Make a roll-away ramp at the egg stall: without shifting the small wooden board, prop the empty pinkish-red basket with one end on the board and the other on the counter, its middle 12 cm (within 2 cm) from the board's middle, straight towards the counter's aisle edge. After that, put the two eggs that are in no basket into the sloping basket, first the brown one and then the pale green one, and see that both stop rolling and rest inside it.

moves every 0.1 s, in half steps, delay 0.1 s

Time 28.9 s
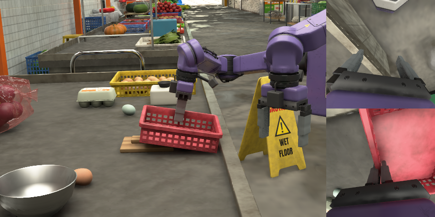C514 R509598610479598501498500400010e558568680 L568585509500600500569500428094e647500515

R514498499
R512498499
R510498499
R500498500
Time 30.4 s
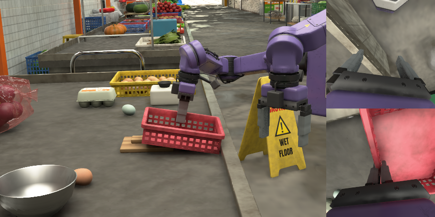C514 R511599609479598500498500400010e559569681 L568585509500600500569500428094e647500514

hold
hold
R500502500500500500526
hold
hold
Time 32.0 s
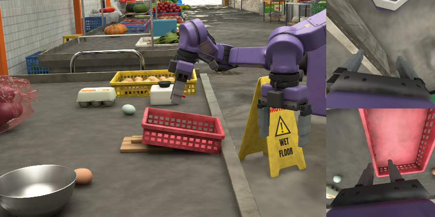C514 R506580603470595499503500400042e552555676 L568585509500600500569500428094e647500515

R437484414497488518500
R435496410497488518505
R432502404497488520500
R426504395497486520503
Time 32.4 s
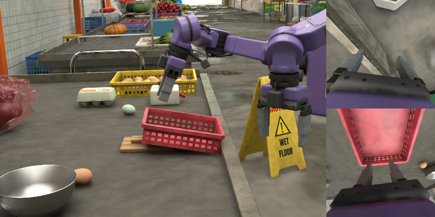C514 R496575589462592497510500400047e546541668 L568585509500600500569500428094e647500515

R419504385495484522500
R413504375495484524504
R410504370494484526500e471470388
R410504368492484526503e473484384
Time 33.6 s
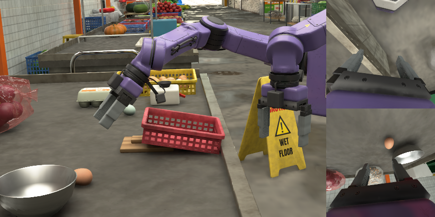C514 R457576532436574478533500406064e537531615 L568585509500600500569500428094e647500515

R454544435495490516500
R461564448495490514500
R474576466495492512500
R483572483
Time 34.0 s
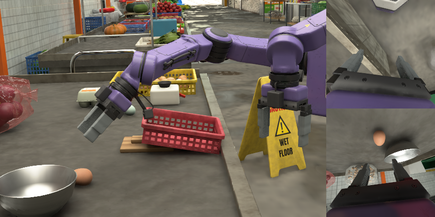C514 R449582520432568472538500408064e539539601 L568585509500600500569500428094e647500515

R492550496498498506500
hold
hold
hold
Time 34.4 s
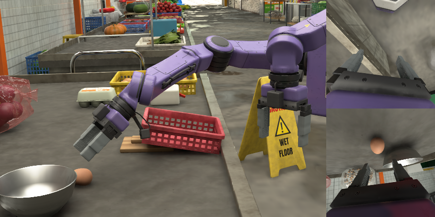C514 R447591518430565469540500408064e539544599 L568585509500600500569500428094e647500515

hold
R496520500
R492540498500500500496
R488562495
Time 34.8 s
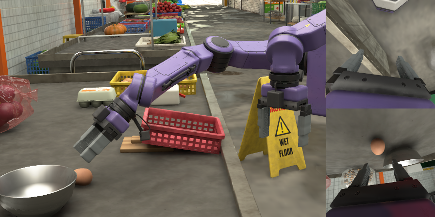C514 R447593518430564469540500408063e539544599 L568585509500600500569500428094e647500514

R486570493
R486568493
R490560493
R494538498
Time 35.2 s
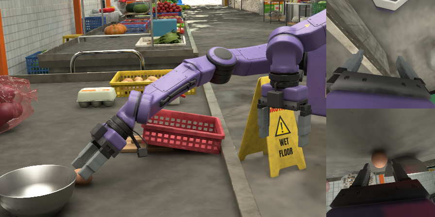C514 R445604517430565469540500408060e541552593 L568585509500600500569500428094e647500515

R496520500
hold
R500500500500500500497
hold
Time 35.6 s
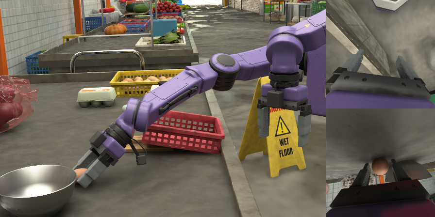C514 R444608517430564469540500408060e543557590 L568585509500600500569500428094e647500515

R500500500500500500497
hold
R500500500500500500497
hold
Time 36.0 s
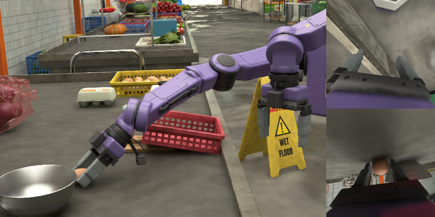C514 R444608517430564469540500408051e543557590 L568585509500600500569500428094e647500515

R502500500500500500497
hold
R500498500500500500497
hold
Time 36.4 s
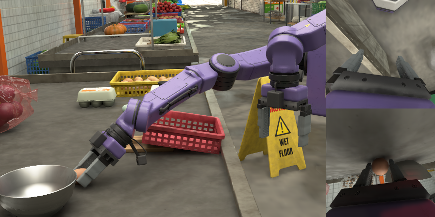C514 R444608517430565469540500408045e542556590 L568585509500600500569500428094e647500514

R500500500500500500497
hold
R500500500500500500497
hold
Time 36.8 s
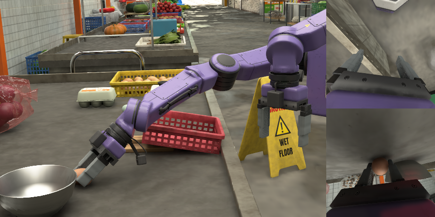C514 R444608517430564469540500408042e543557590 L568585509500600500569500428094e647500514

R500500500500500500497
hold
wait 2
R502476500
R504452502502498498500
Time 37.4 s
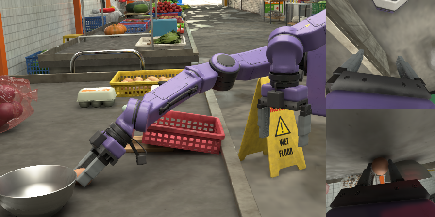C514 R444608517430564469540500408042e543557590 L568585509500600500569500428094e647500514

R510426507502498496500e482452537
R519418515502496494500e475440551
R529424522502496492500e476436565
R536436528504496492500e480438571
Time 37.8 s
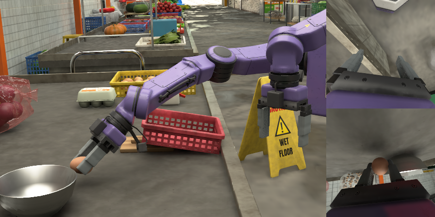C514 R445599518431566469541500409042e540550595 L568585509500600500569500428094e647500514

R546452535505496490500
R552462539505494490500
R559472546505494490500
R565480550505494490500
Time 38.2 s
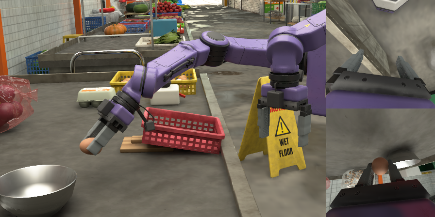C514 R452589523435570469543500410042e537540607 L568585509500600500569500428094e647500514

R571482554505494488500
R577482559507494486500e499474588
R584480563507494486500e503480592
R590480569507492486500e506484597
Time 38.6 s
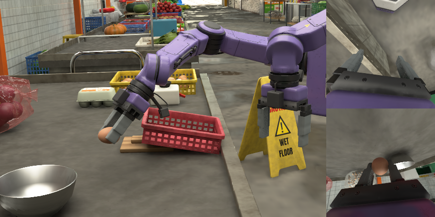C514 R463586531440574469546500411042e536533622 L568585509500600500569500428094e647500514

R598478576509492485500e512488599
R603476580509492483500e516494599
R613474587511492483500e522502603
R619472591511490483500e526510604
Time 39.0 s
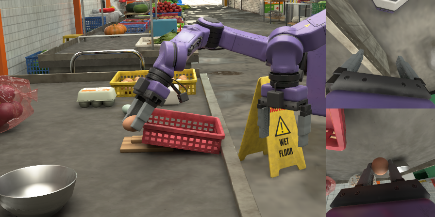C514 R479582544447579469550500414042e537531639 L568585509500600500569500428094e647500514

R623472595513490481500e530518602
R625472596513490481500e532528596
R623472593513490481500e533536588
R617478589513490483500
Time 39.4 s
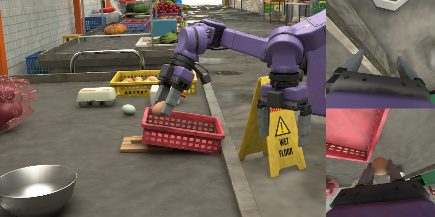C514 R498577559457586471555500416042e542534656 L568585509500600500569500428094e647500514

R607494583513492483500
R594520574513492483500
R571562554511492485500
R548600537509494488500
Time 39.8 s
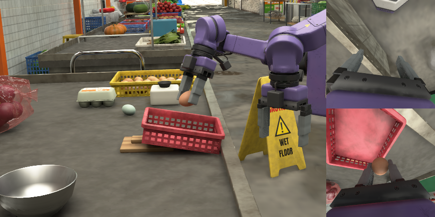C514 R517575573466591475559500419042e547542669 L568585509500600500569500428094e647500514

R527626520507496490500
R513630509506496492500
R508608504
R504580502
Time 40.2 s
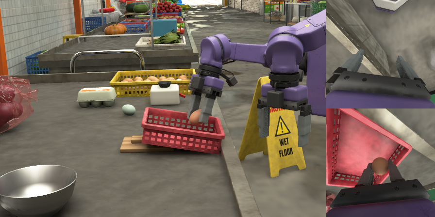C514 R522593578472593478562500421042e549550673 L568585509500600500569500428094e647500514

R502546502
hold
hold
hold
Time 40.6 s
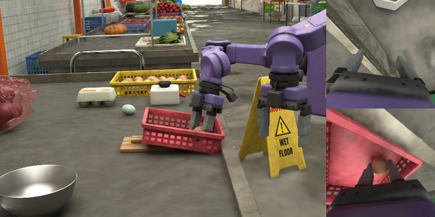C514 R523604578473594479562500422042e549552673 L568585509500600500569500428094e647500515

hold
R500498500500500500515
hold
hold
hold
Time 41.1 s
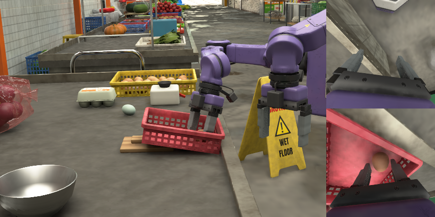C514 R523604578473594479562500422057e549552673 L568585509500600500569500428094e647500515

hold
hold
R502478500500502498500
R500452502500506498500
R495418510502510498500
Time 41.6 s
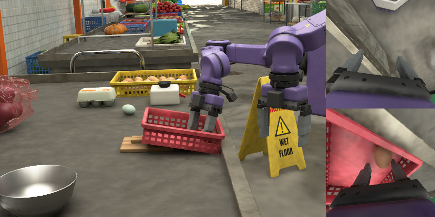C514 R523603578473594479562500422057e549552673 L568585509500600500569500428094e647500515

R489400521502516498500
R478400541504520496500
R464414562504524496500
R449440589504530494500
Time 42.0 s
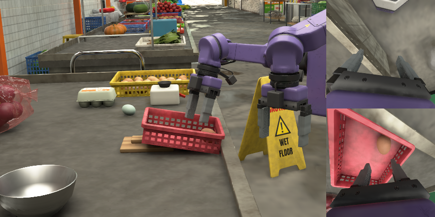C514 R521588581473594481556500417057e550550673 L568585509500600500569500428094e647500514

R437464608502532494503
R428486626502534494500
R424500634504536494500
R422508640504536492500
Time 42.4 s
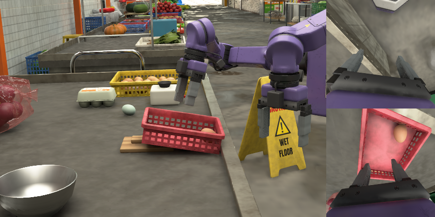C514 R512580597473595487541499409060e554558678 L568585509500600500569500428094e647500514

R422512640504536492500
R421512642504536492500
R421512642504536494503
R421512642504536494500
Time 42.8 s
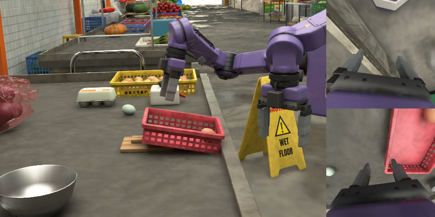C514 R499581620476597493522499402060e560567682 L568585509500600500569500428094e647500514

R422512640502538494500
R424510638502536494500
R426510634502536494500
R430510626502532494500
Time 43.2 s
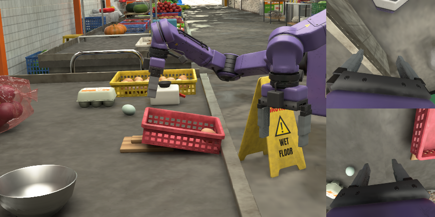C514 R486583643479598499501499400063e561568683 L568585509500600500569500428094e647500514

R435508618502530494500
R441508609500528496500
R446506599500526496503
R450506591500524498500
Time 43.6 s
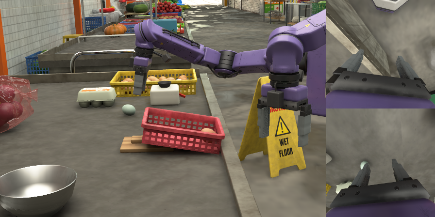C514 R475585663483599502484499401063e558564681 L568585509500600500569500428094e647500514

R453508583502522498500
R457514576502520498500
R462524566502520498500
R473538548502516498500
